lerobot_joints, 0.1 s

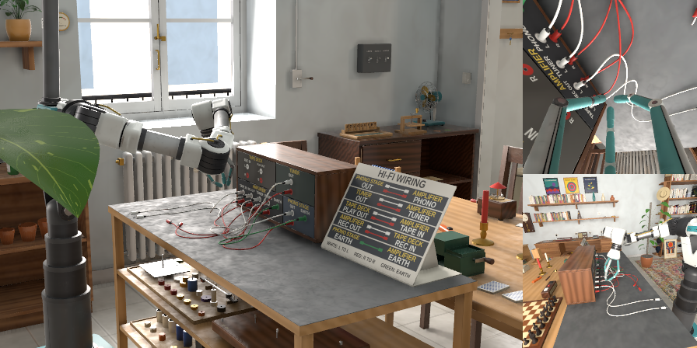R joints 72 35 -60 100 -120 96 120, 606 -79 125, 33 6 -94, -39 92 -8, 18, tips 0 -15 199, 12 8 199, -13 9 199. Torso joints 340. Base. Camera -820 -2287 700, 57 79 -20, 81 -59 0
{"j1.pos": 71.6, "j2.pos": 34.9, "j3.pos": -59.8, "j4.pos": 99.6, "j5.pos": -119.6, "j6.pos": 96.1, "j7.pos": 120.0, "grip.pos": 10, "thumb_x.pos": 0.0, "thumb_y.pos": -15.5, "thumb_z.pos": 198.6, "index_x.pos": 12.4, "index_y.pos": 8.2, "index_z.pos": 198.7, "middle_x.pos": -12.8, "middle_y.pos": 8.6, "middle_z.pos": 198.7, "t1.pos": 339.6, "forward.pos": 0.0, "left.pos": 0.0, "turn_left.pos": 0.0}

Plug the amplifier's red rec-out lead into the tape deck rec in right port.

{"j1.pos": 67.8, "j2.pos": 46.1, "j3.pos": -57.4, "j4.pos": 114.1, "j5.pos": -110.6, "j6.pos": 92.1, "j7.pos": 104.8, "grip.pos": 11, "thumb_x.pos": 0.0, "thumb_y.pos": -16.0, "thumb_z.pos": 198.7, "index_x.pos": 14.2, "index_y.pos": 8.1, "index_z.pos": 199.5, "middle_x.pos": -13.2, "middle_y.pos": 8.7, "middle_z.pos": 198.7, "t1.pos": 339.6, "forward.pos": -0.2, "left.pos": 0.0, "turn_left.pos": 0.0}
